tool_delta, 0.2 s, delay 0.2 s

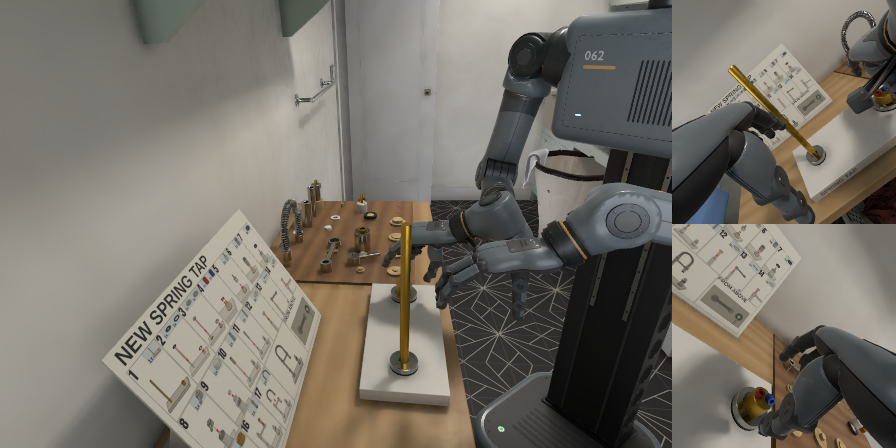R 128 462 746, -30 92 23, -89 -36 29, 52, tips 17 0 123, 28 93 126, 6 44 75, -13 40 67. L 201 385 513, -26 97 6, 94 26 -22, 96, tips 17 13 122, 29 -106 123, 6 -107 125, -18 -107 121. Base. Camera 570, -3 42 91, 100 6 0

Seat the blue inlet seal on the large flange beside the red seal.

R498501502507504503478t500516484i499484483m500500500r500500500 L500500500 B500500500
